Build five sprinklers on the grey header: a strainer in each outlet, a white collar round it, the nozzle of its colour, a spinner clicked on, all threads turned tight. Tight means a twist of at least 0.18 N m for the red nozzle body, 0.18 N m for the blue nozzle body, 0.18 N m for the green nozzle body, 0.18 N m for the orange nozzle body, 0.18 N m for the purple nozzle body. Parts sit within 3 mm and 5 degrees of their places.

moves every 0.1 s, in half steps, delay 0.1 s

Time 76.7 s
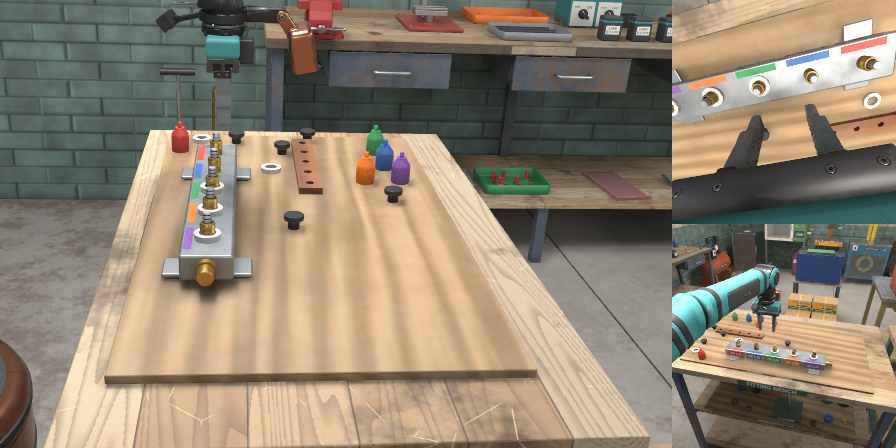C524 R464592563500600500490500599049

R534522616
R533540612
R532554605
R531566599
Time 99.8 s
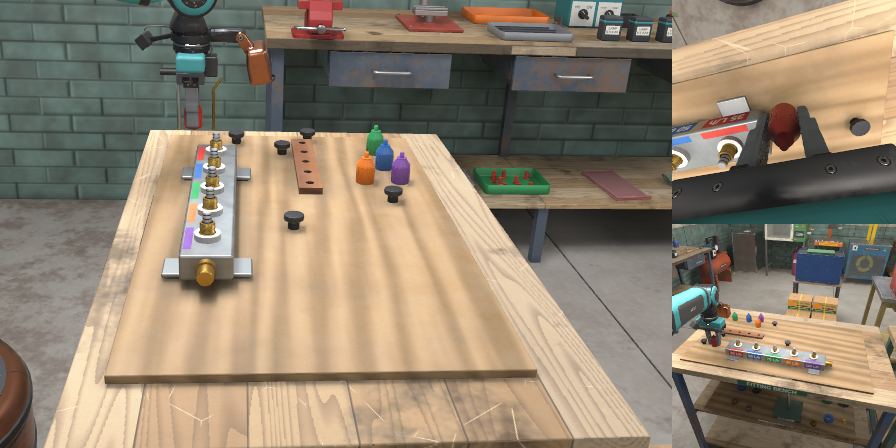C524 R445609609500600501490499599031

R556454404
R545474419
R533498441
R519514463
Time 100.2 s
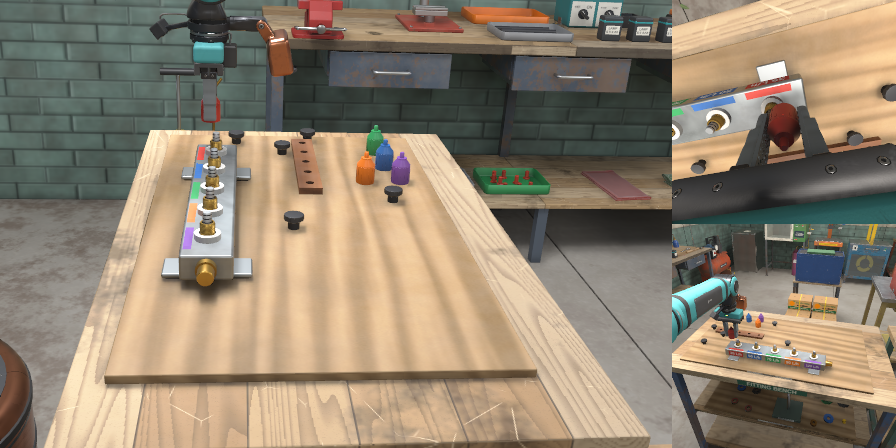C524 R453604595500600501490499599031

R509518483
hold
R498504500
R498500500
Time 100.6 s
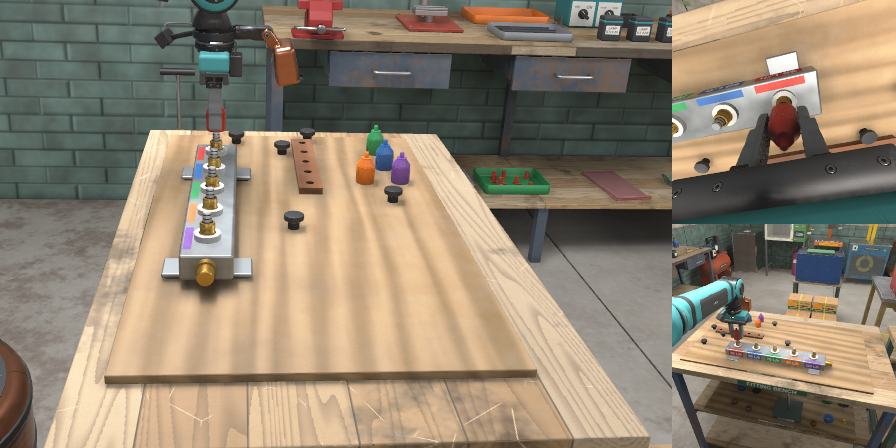C524 R455607592500600500490500599031

hold
hold
R498500500
R498504500
R498510500
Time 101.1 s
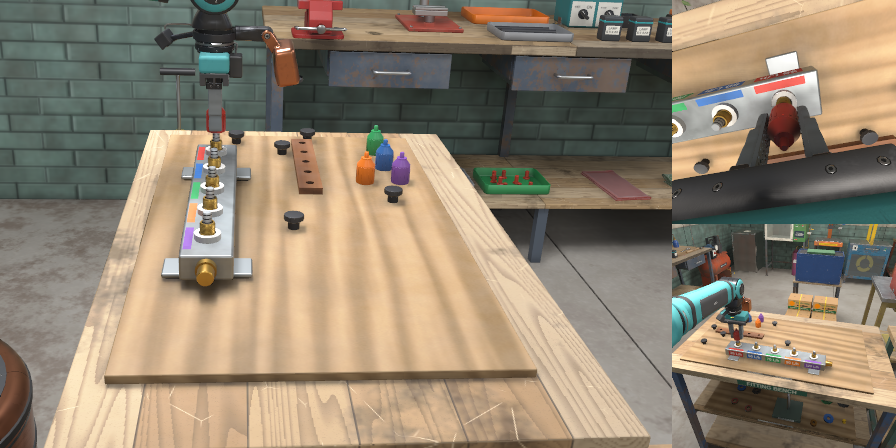C524 R455607592500600500490500599031

R498512498
R498512498
R498512500
R498512500
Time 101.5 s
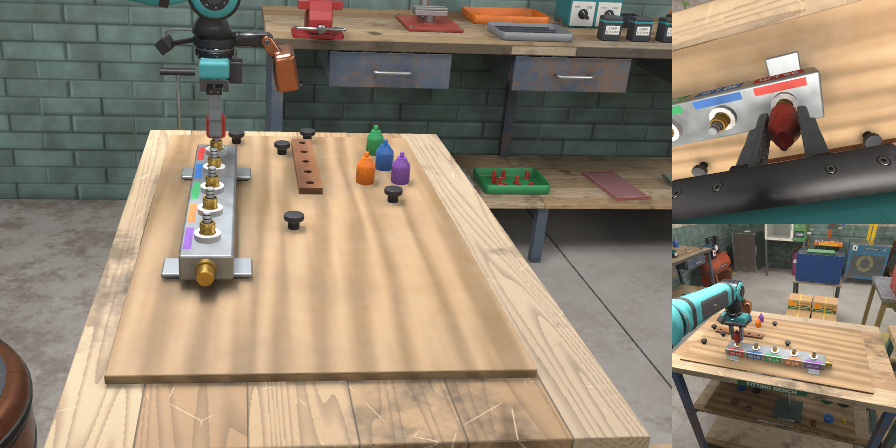C524 R455609592500600500490500599031

R498512500
R498510500
R498510500
R498512500
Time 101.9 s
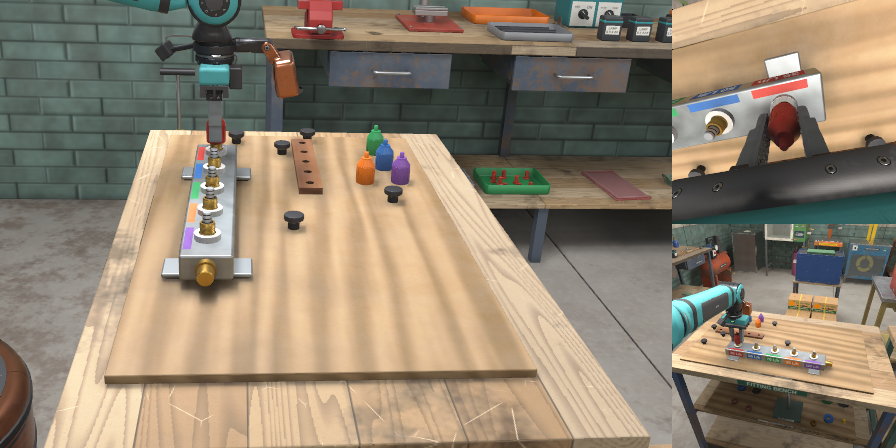C524 R455612592500600500490500599031

R498512500
hold
hold
R498502500500546500500
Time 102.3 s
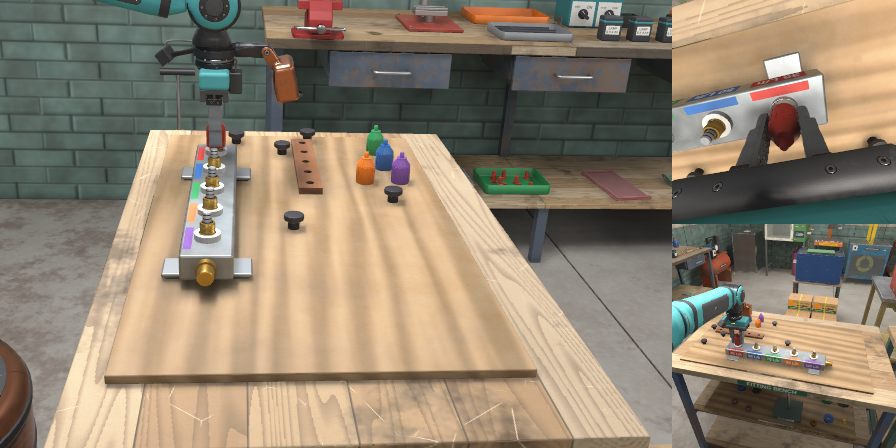C524 R455614592500600500490500599031

R498502500500594500500
R498502500500628500500
R498502500500634500500
R498502500500636500500
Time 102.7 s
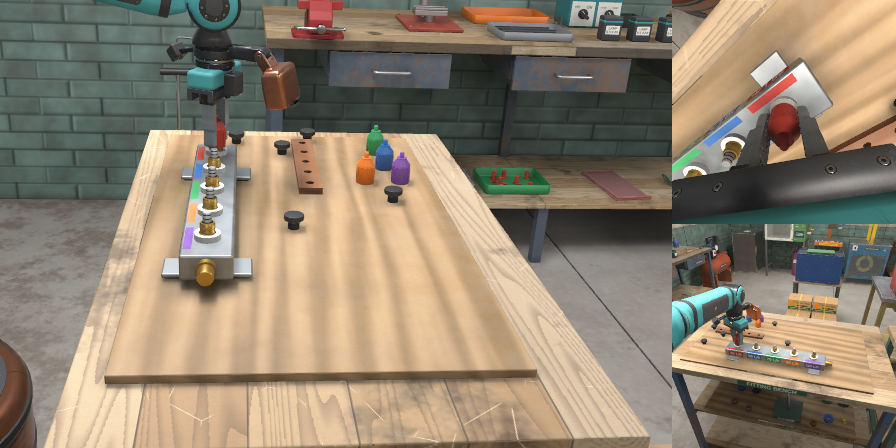C524 R455614592500600500542500591031

R498502500500636500500
R498502500500636500500
R498502500500636500500
R496502499500636500500
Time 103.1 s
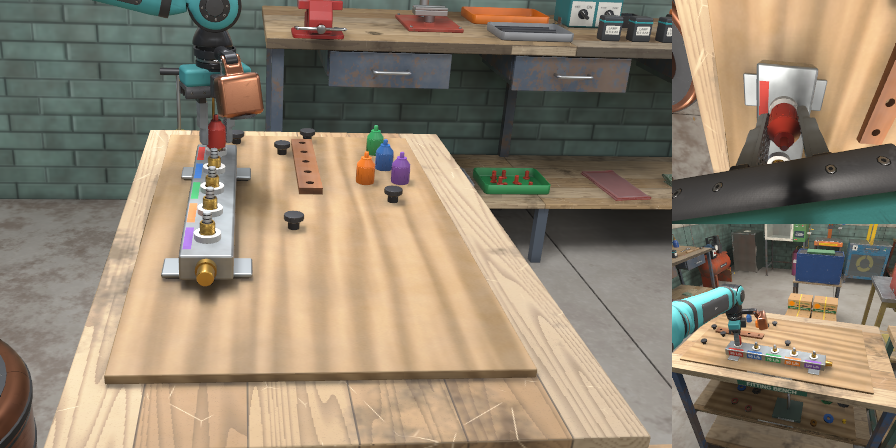C524 R455614592500600500595500530031

R496502499500638500500
R496502499500638500500
R496502499500634500500
R496502499500616500500
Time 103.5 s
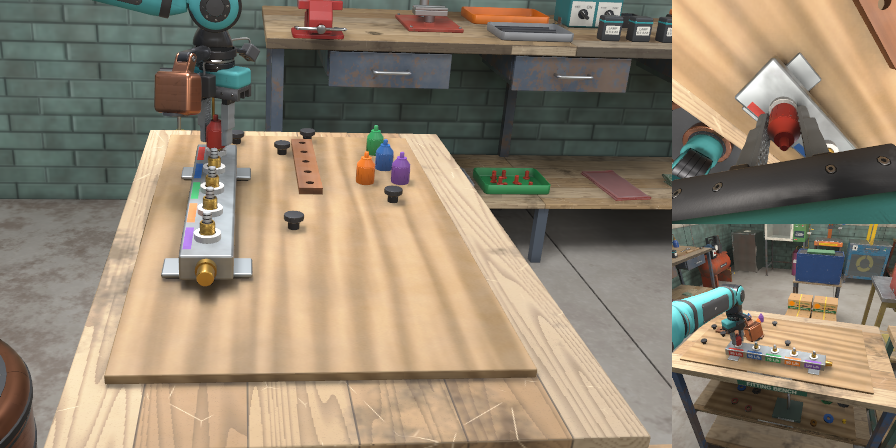C524 R455614592500600500586500449031

R496502499500594500500
R496502499500570500500
R496502499500550500510
R496502499500530500500
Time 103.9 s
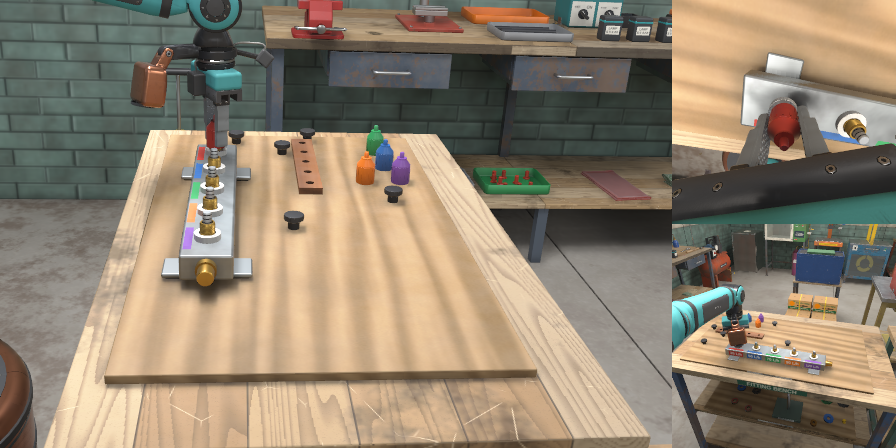C524 R455614592500600500547500412031

R496500499
hold
R498496500500494500500
R498498500500454500500
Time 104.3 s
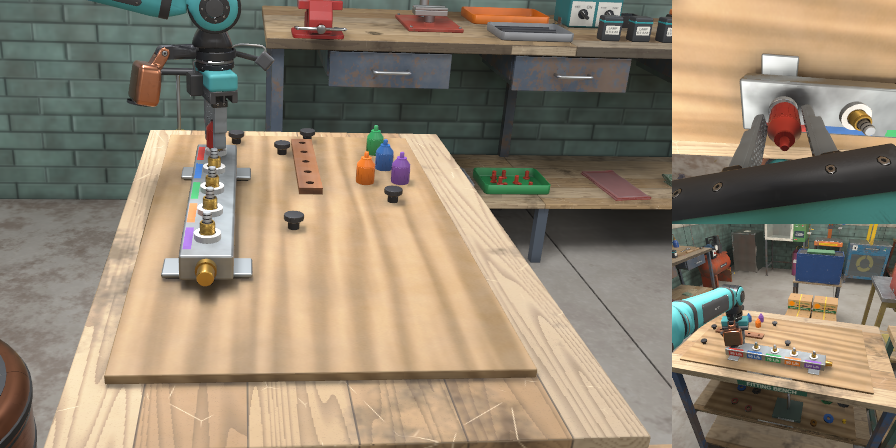C524 R455614592500600500539500408041

R498498500500410500500
R498498500500376500500
R498496500500366500500
R498496500500364500500
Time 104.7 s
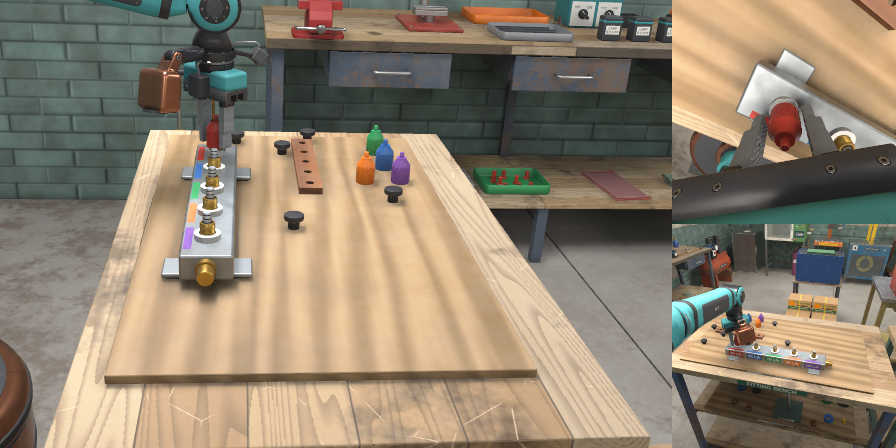C524 R455614592500600500581500441041

R498496500500364500500
R498498500500364500500
R498498500500364500500
R498498500500364498500
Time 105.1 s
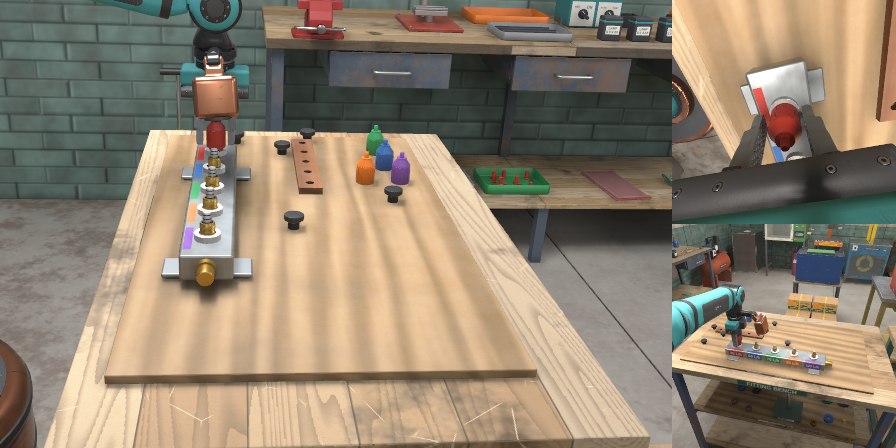C524 R455614592499600500598501520041

R498498500500364498500
R498498500500364498500
R498496500500364500500
R498496500500364500500
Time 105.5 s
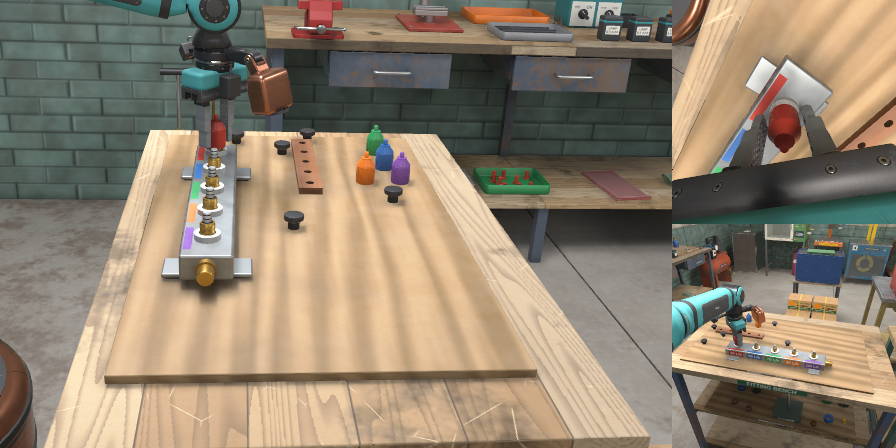C524 R455614592500600500550500586041

R498496500502364500500
R498498500502364500500
R498498498502366500500
R498498498500366500500
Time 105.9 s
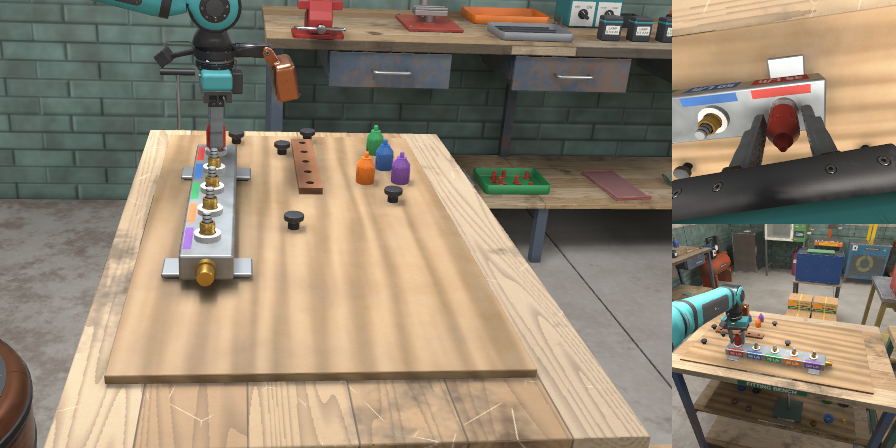C524 R455614592500600500470500595041

R498498500500364500500
R498498500500364500500
R498498500502364500500
R498496500502364500500
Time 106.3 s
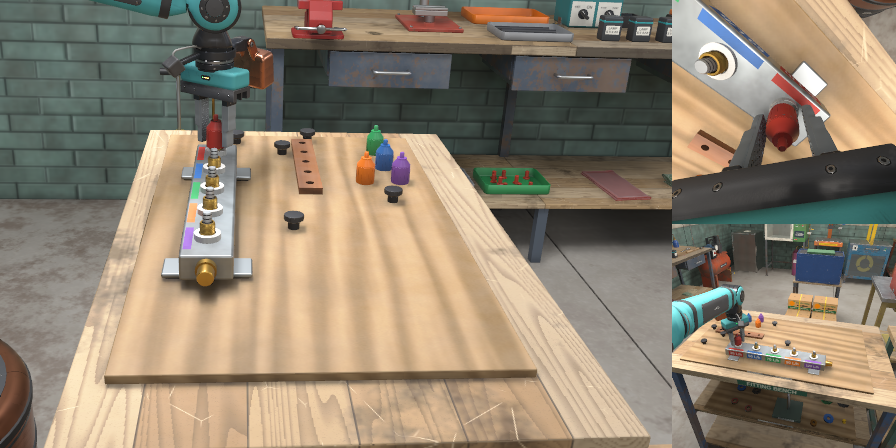C524 R455614592500600500409500542041

R498496500500364500500
R500496500500364500500
R500498500500364500500
R498498500500364500500
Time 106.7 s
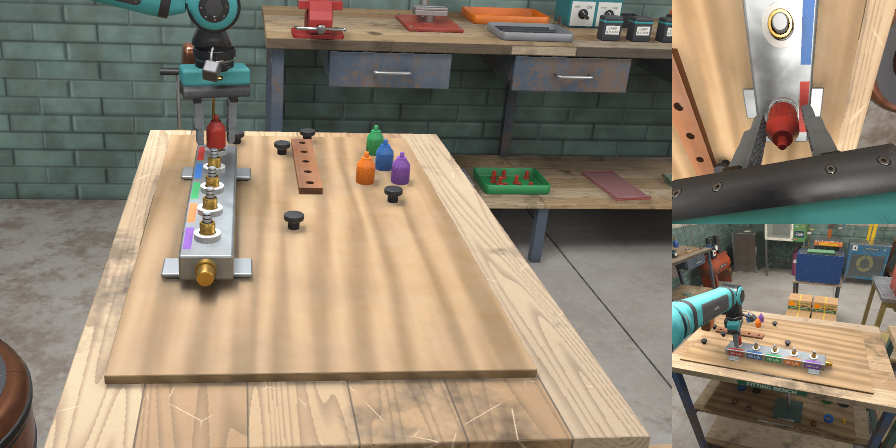C524 R455614592500600500408500460041

R498498500500372500500
R498498500500412500500
R498498500500456502500
hold
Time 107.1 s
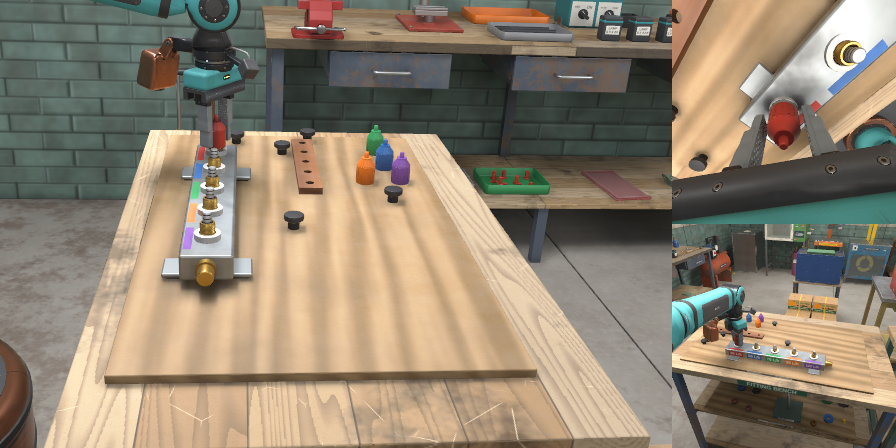C524 R455614592500600500454500411041

R498496500500498500483
hold
hold
hold
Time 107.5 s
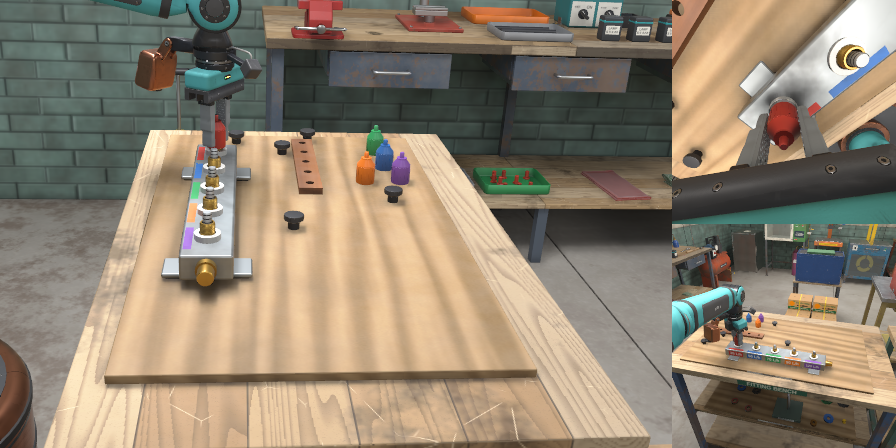C524 R455614592500600500456500410031

R498498500500508500500
R498498500500546500500
R498498500500590500500
R498498500500622500500
R498498498500634500500
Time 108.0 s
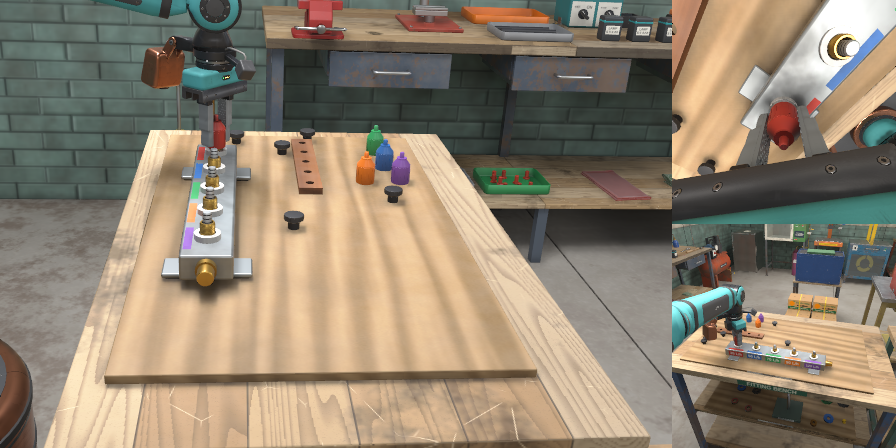C524 R455614592500600500436500423031

R498498498500636500500
R498498498498636500500
R496498497498636500500
R496498497500636500500
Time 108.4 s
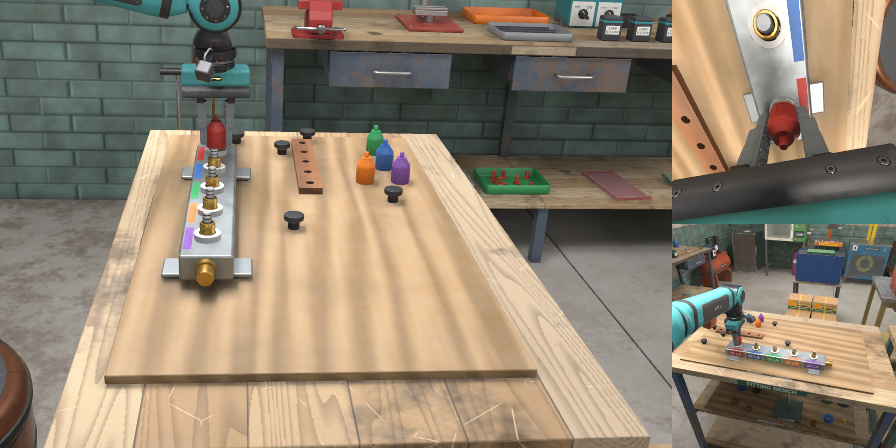C524 R455614592500600500400500495031

R496498497500636500500
R496498499500636500500
R496498499500636500500
R494498499500636502500
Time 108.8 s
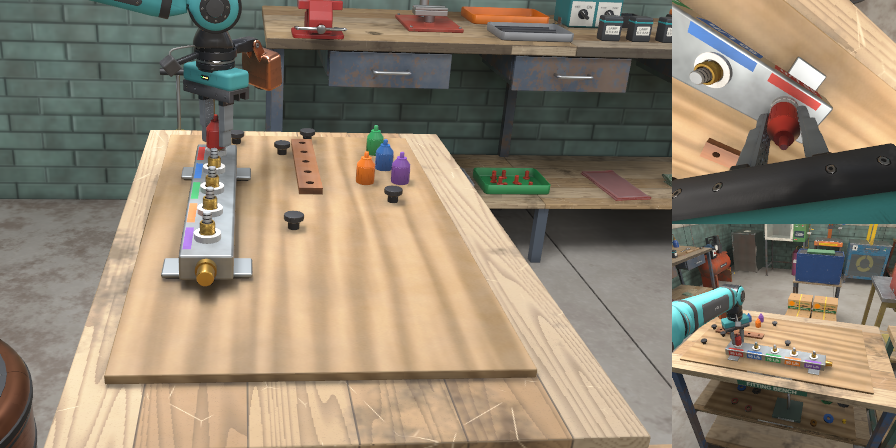C524 R455614592500600500429500571031

R494498499500636502500
R494498499500636500500
R494498499500636500500
R494498499500636502500
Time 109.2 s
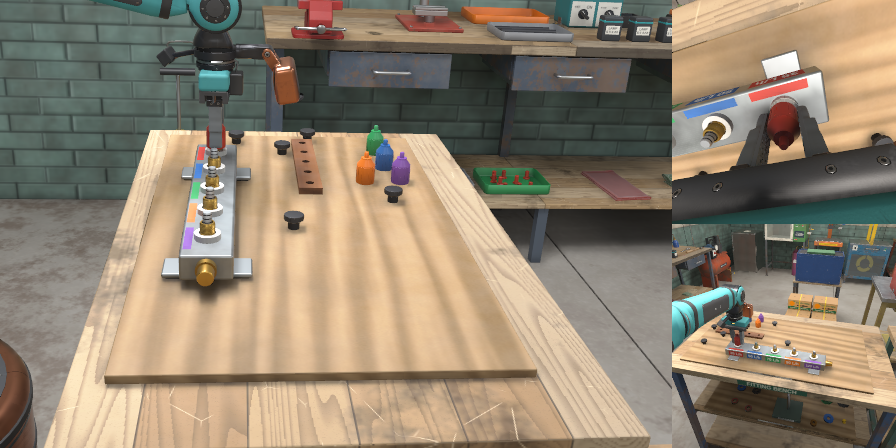C524 R455614592501600500505500600031

R494498501500636500500
R496498501500636500500
R496498501500636500500
R496498501500636500500
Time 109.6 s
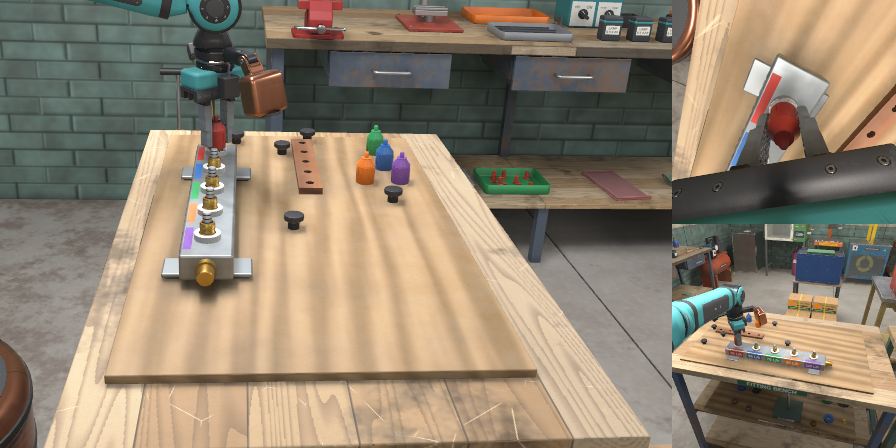C524 R455614592500600500578500563031

R496498501500636500500
R496498501500636500500
R496498501500636500500
R498498502500636500500
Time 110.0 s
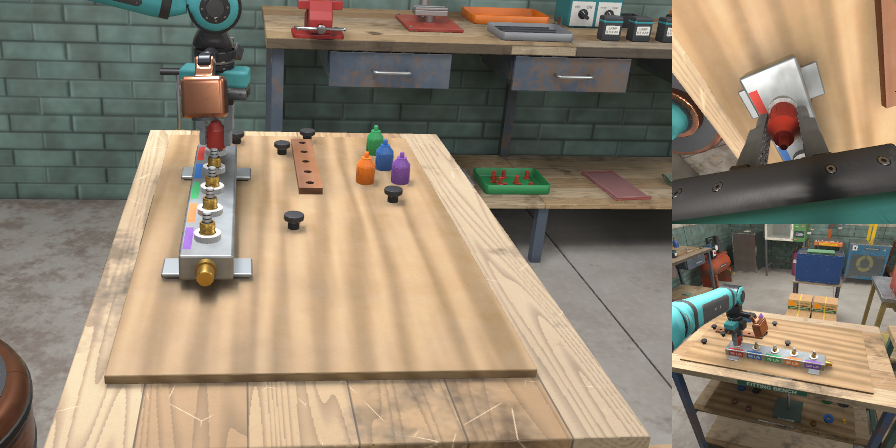C524 R455614592500600500599500485031

R498498502500636500500
R498498502500628500500
R498498502500588500500
R498498502500544500500
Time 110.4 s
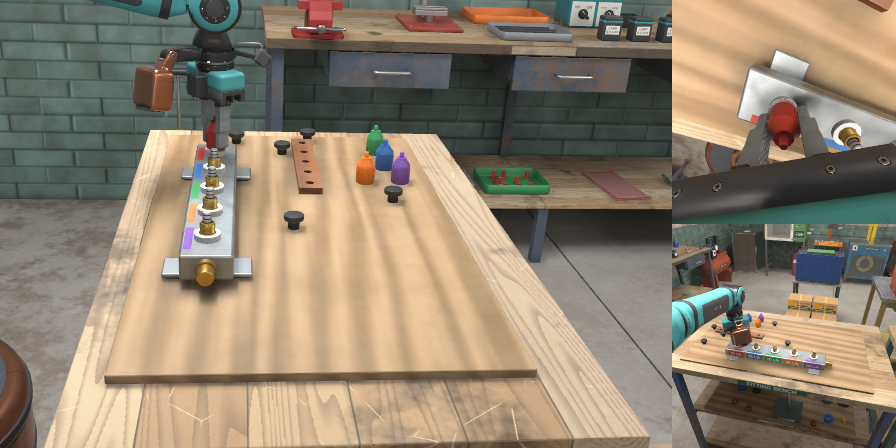C524 R455614592500600500549500413031

hold
hold
hold
R498496502500500500510
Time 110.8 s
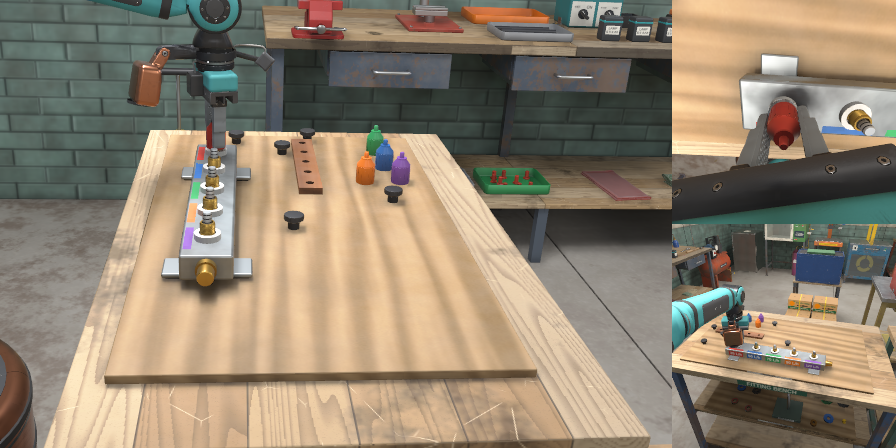C524 R455614592500600500538500408031

hold
hold
hold
R498498498500492500500
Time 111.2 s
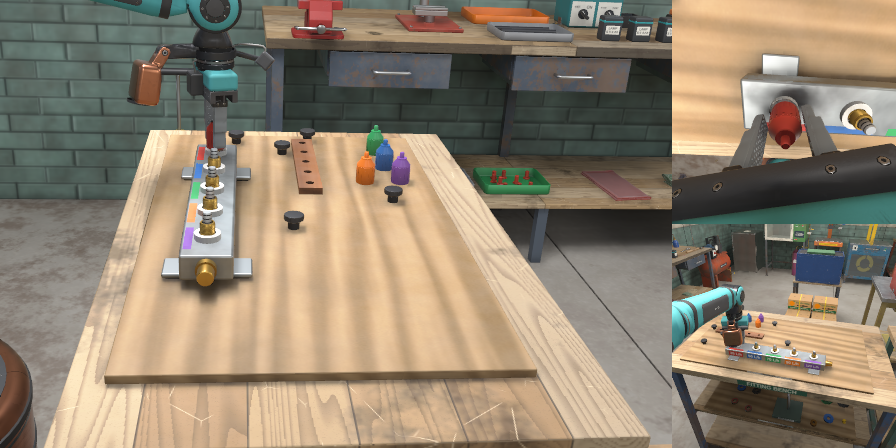C524 R455614592500600500538500408041

R498498498500454500500
R498498500500410500500
R498498500500378500500
R498498500500368500500
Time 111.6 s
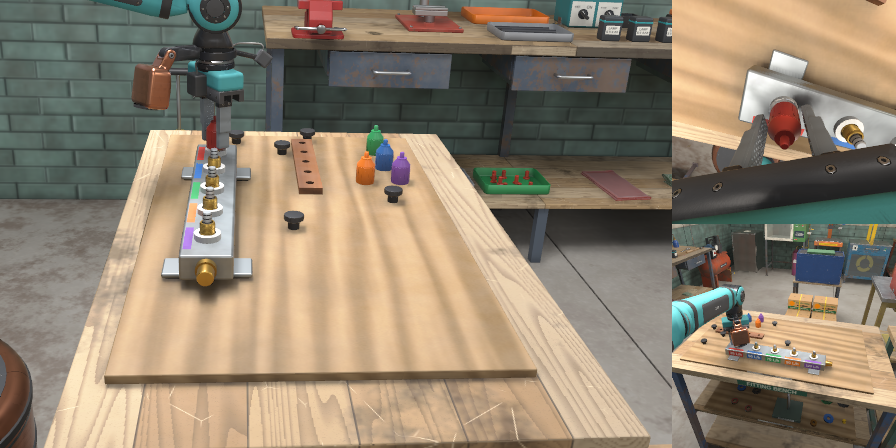C524 R455614592499600500567500425041

R498498500500366500500
R498498500500366498500
R498498500500366498500
R498498500500366500500
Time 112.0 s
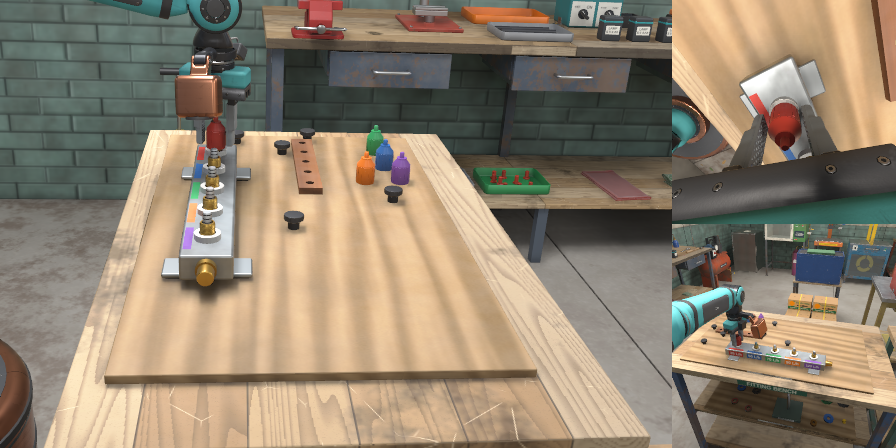C524 R455614592500600500600500508041

R498498500500366500500
R500498500500366500500
R498498500502366500500
R498496500502366500500
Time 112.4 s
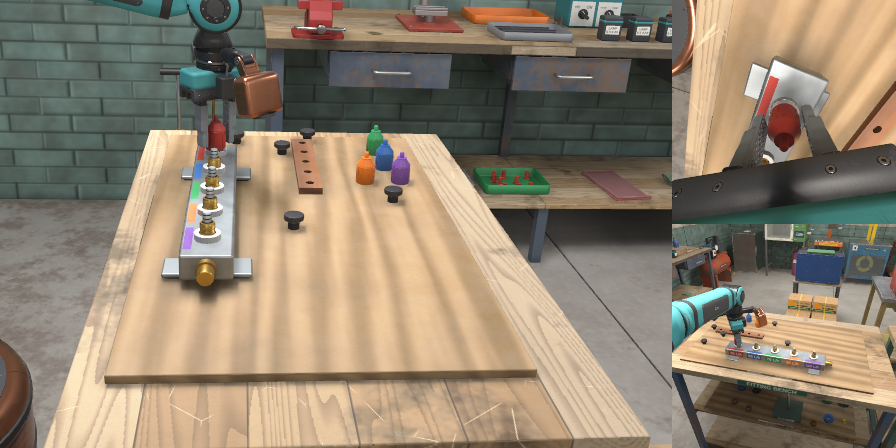C524 R455614592500600500569501572041

R498498500502366500500
R498498500500368498500
R498498500500368498500
R498496500500366498500
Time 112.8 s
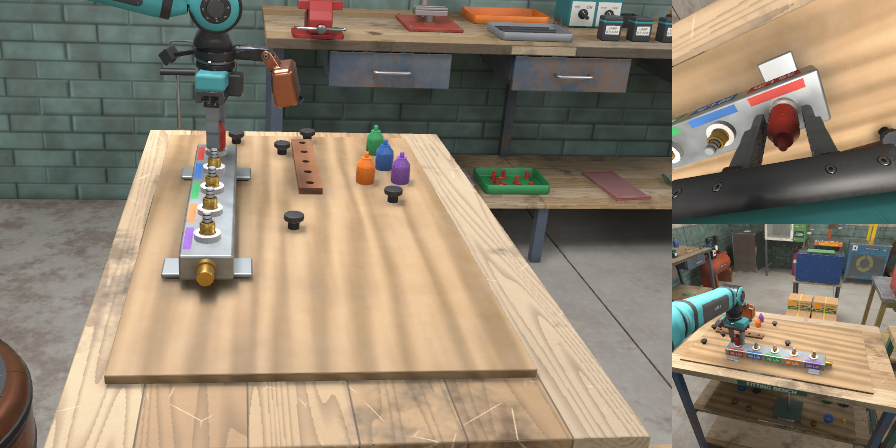C524 R455614592500600500485500599041

R498496498502366500500
R498498498502366500500
R498498498500366500500
R498498500500366500500
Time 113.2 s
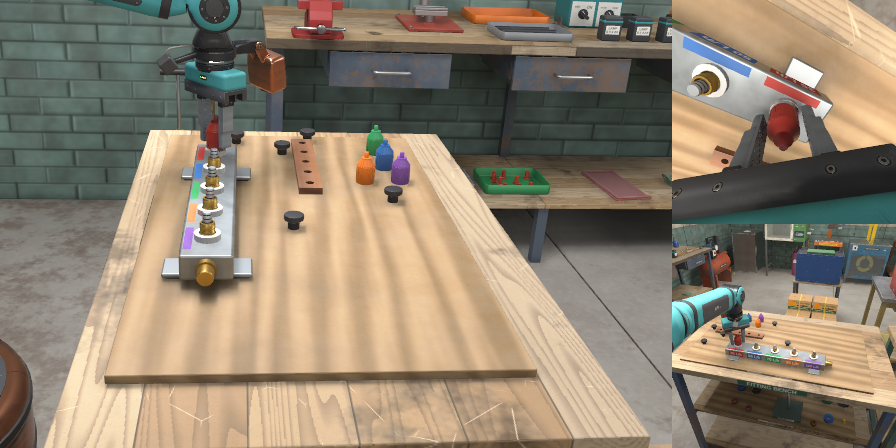C524 R455614592500600500423500564041

R498498500500366500500
R498498500500366500500
R498498500500366500500
R498496500500366500500
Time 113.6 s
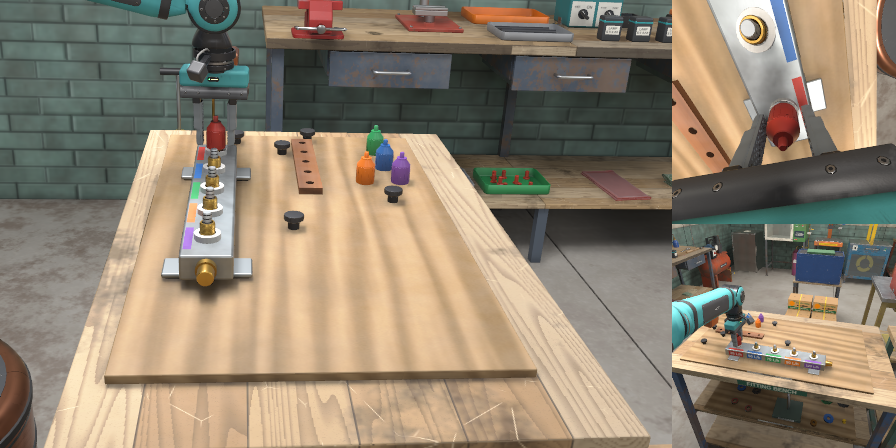C524 R455614592501600500401501487041

R498498500500366502500
R498498500500368502500
R498498500500368502500
R498496500500374500500
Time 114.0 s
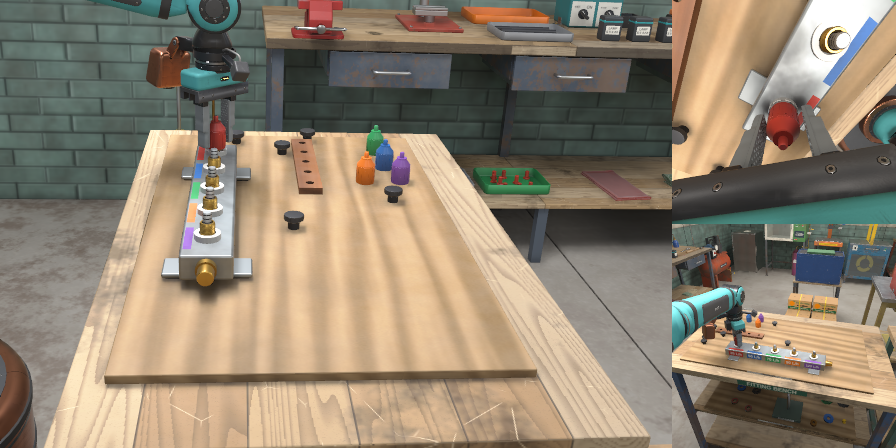C524 R455614592500600500442500418041

R498498500500412500500
R498498500500456500500
hold
R500498500500498500484
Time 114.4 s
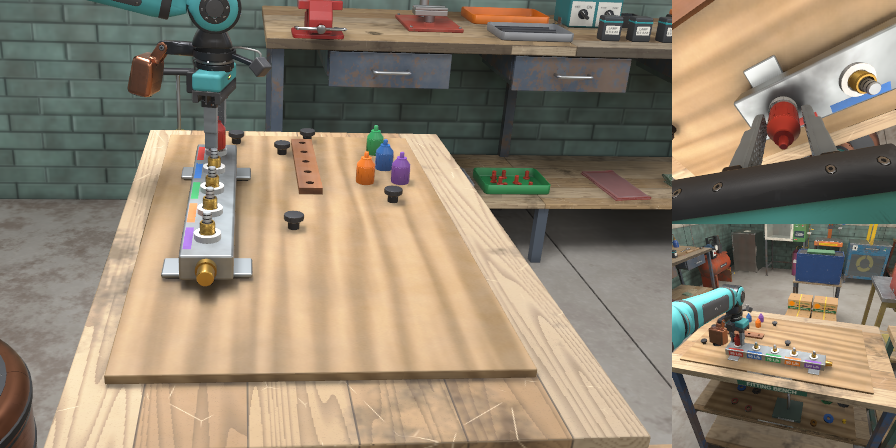C524 R455614592500600500488500401041

hold
hold
hold
R498498500500508500500
R498498500500546500500
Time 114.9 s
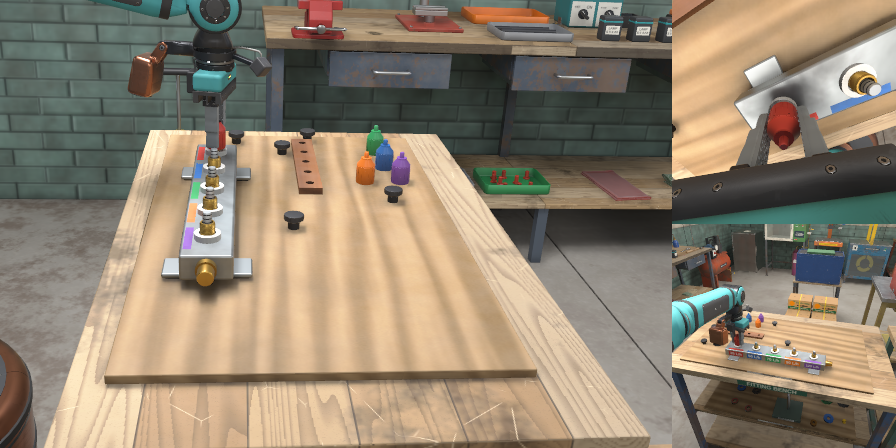C524 R455614592500600500487500401031

R498498500500590500500
R498498500500622500500
R498498500500632500500
R498498500500632500500
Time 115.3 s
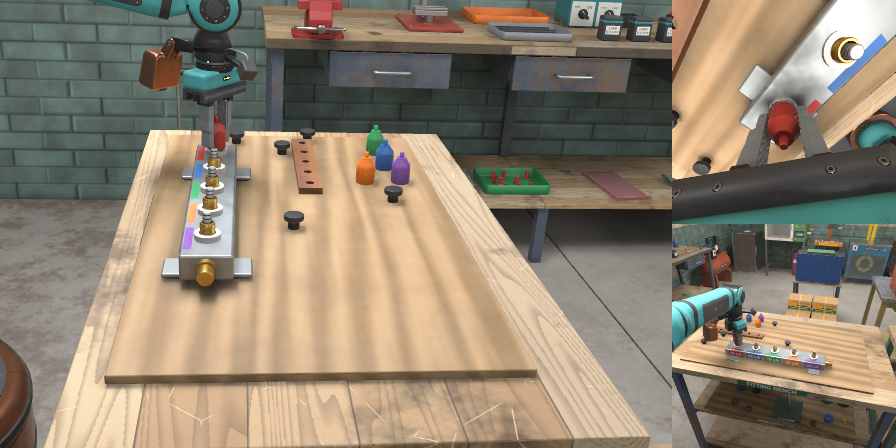C524 R455614592500600500431500428031

R498498500500632500500
R498498498500634500500
R498498498500634500500
R496498497500634500500
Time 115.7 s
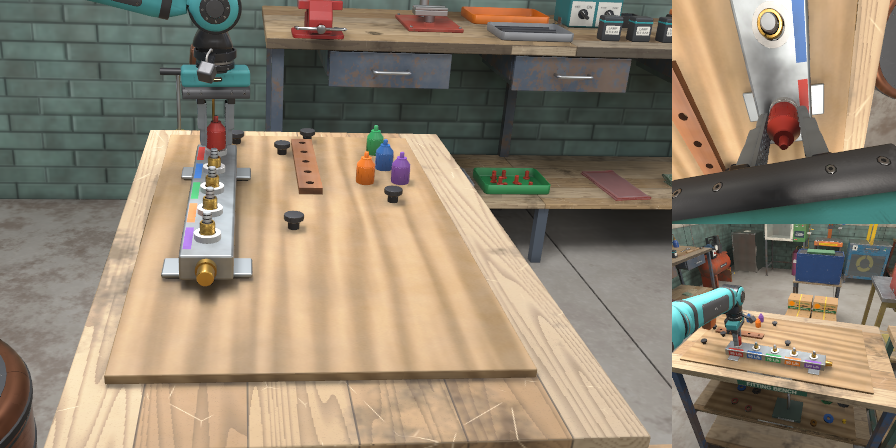C524 R455614592500600500400500491031

R496498497500634500500
R496498499500634500500
R496498499500634502500
R496498499500634502500
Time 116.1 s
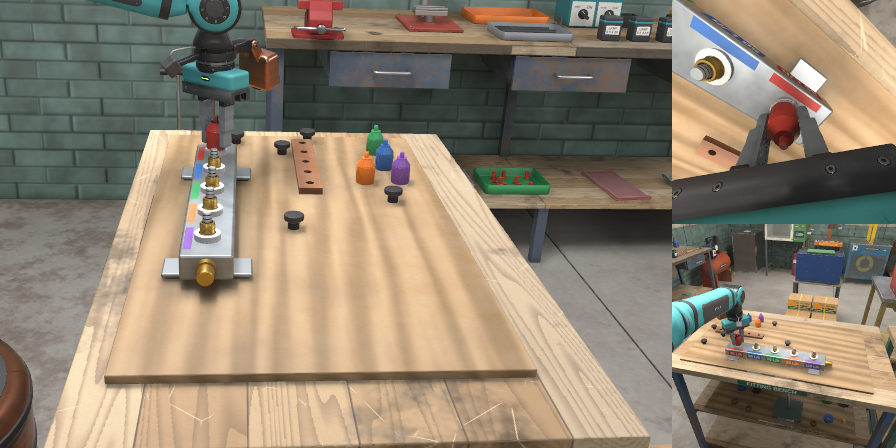C524 R455614592501600500426500567031

R496498499500634502500
R494498499500634500500
R494498499500634500500
R494498499500634500500
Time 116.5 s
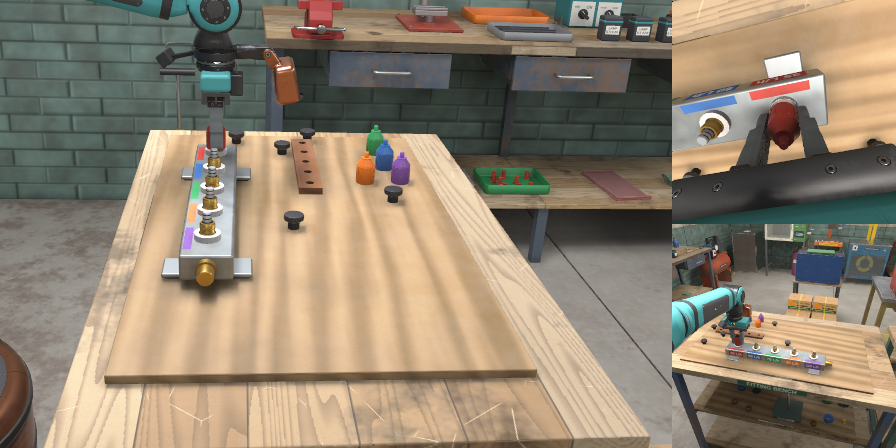C524 R455614592500600500498500600031

R494498499500634500500
R496498501500632500500
R496498501500632500500
R496498501500634500500
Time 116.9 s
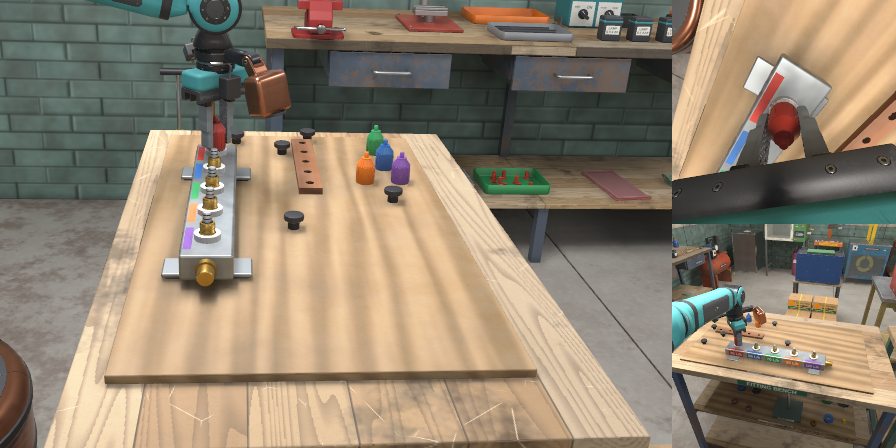C524 R455614592500600500572500569031

R496498501500634500500
R496498501500634500500
R496498501500634500500
R496498501500634500500
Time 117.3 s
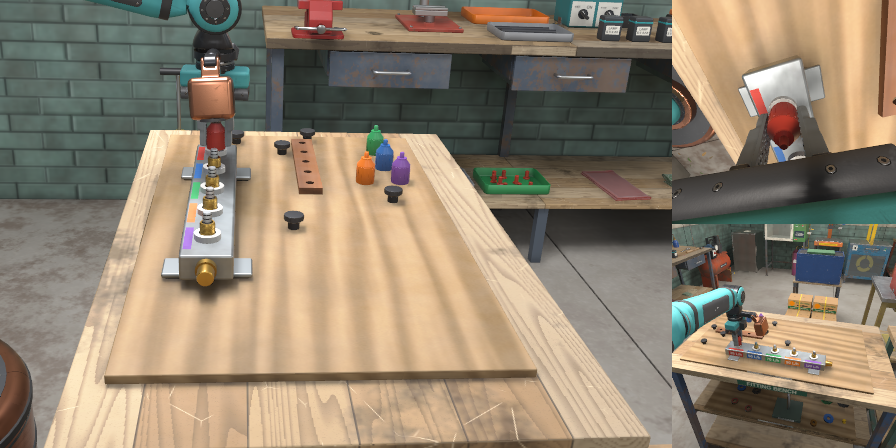C524 R455615592500600500599500484031

R498498502500634500500
R498498502500634500500
R498498502500626500500
R498498502500588500500
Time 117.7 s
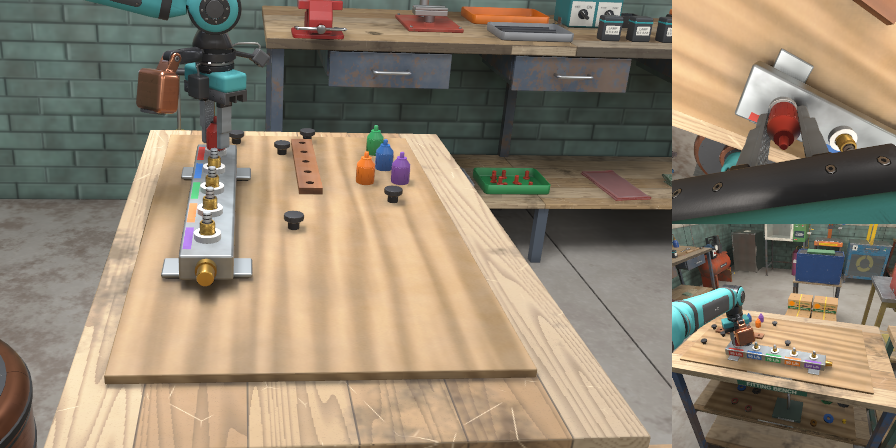C524 R455615592500600500556500417031

hold
R498496502500512500500
hold
hold
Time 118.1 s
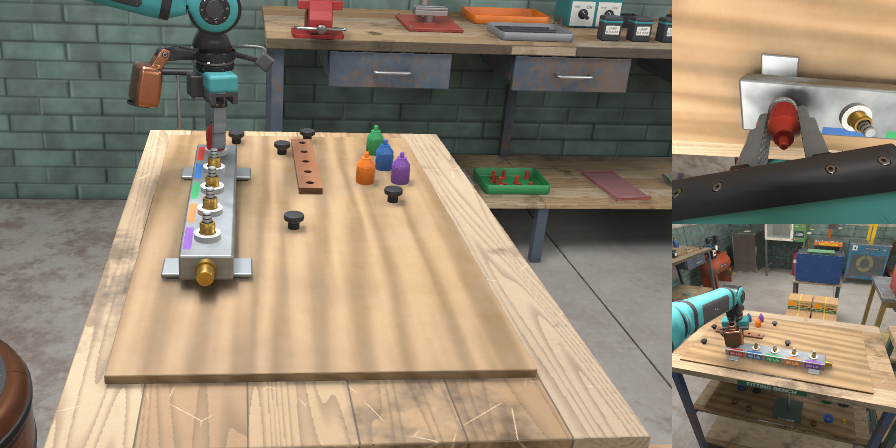C524 R455615592500600500539500408031

R498496502500500500510
hold
hold
hold
R498498498500492500500
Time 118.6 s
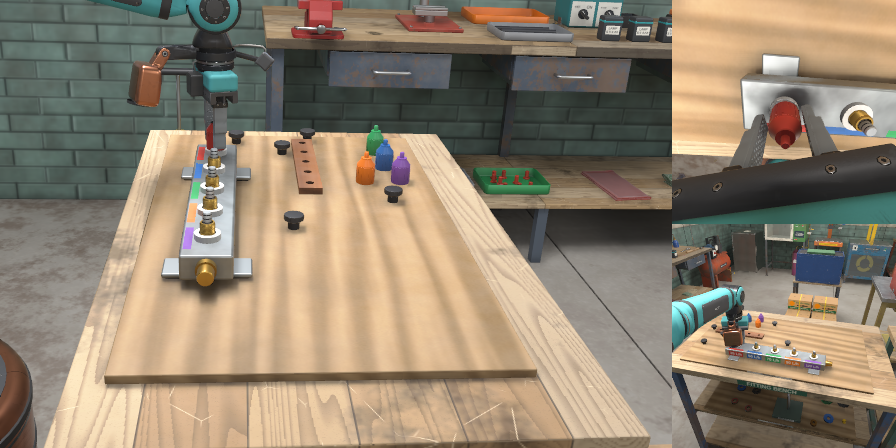C524 R455614592500600500539500408041

R498498498500456500500
R498498500500414500500
R498498500500384500500
R498498500500374500500
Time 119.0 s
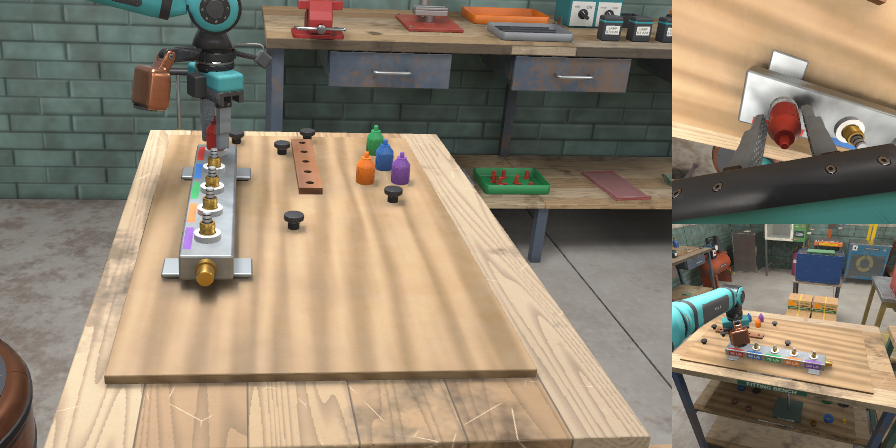C524 R455614592500600500566500425041

R498498500500372500500
R498498500500372500500
R498498500500372498500
R498498500500372498500
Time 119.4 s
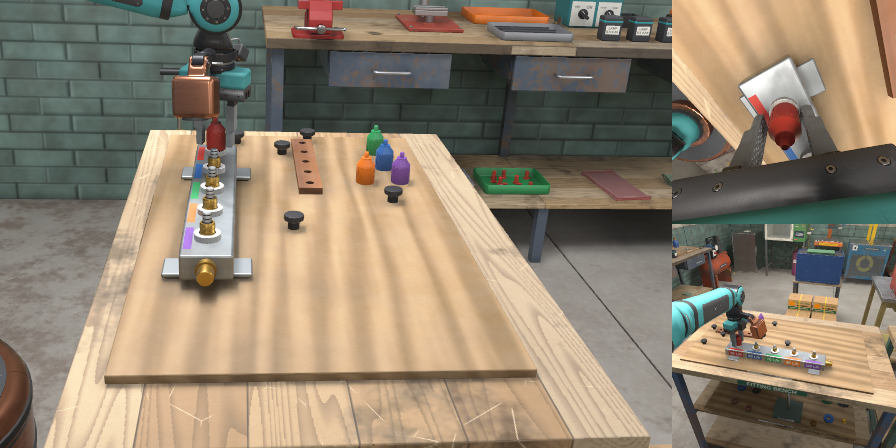C524 R455615592499600500600501493041

R498498500500372498500
R498498500500374500500
R498498500500374500500
R498496500500372500500
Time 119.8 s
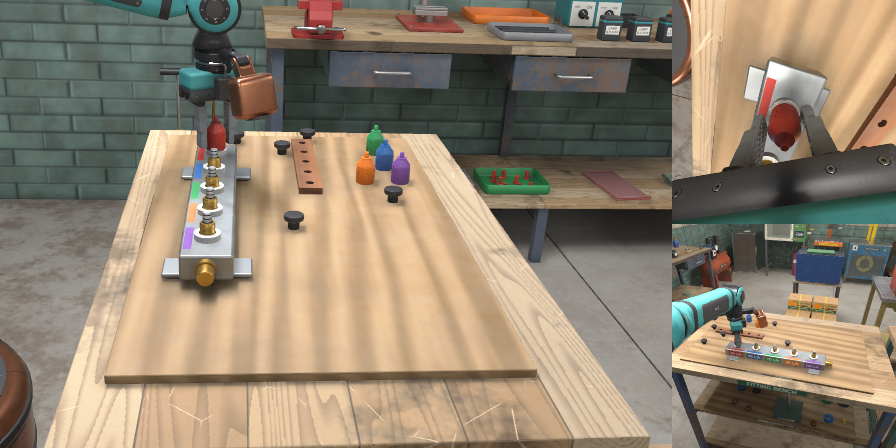C524 R455615592500600500575500566041

R498496500500372500500
R498496500500372500500
R498498500502372500500
R498498500502372500500
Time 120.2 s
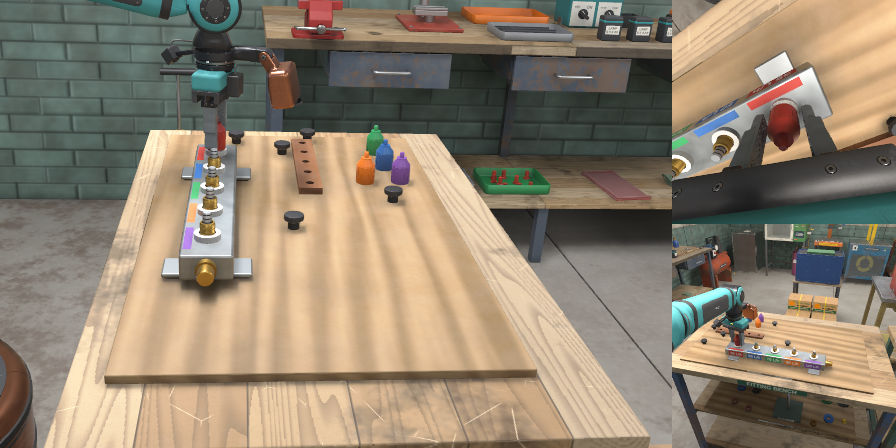C524 R455614592500600499507501600041

R498498498502374500500
R498498498500374500500
R498498500500372500500
R498498500502372500500
